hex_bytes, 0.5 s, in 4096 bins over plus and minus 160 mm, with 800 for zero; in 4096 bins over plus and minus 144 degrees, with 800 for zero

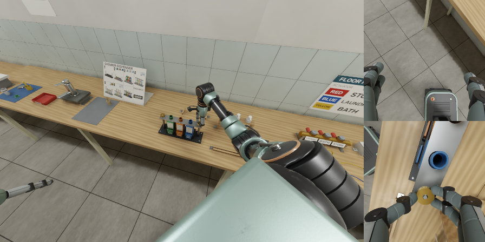R 114 622 561, 0 100 0, -9 0 100, 20, tips 0 -19 145, 12 18 146, -12 17 146. L -505 471 111, -20 91 37, 82 -5 56, 126, tips 0 75 145, 12 -74 147, -12 -74 147. Base. Head -35 47. Camera 1595, 0 73 68, 100 0 0

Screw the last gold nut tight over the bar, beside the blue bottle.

8107FA804803802B29F6F8008267E78007DB7EC8007E37F7800800800800800800000800800800800800800800800800800800800800800
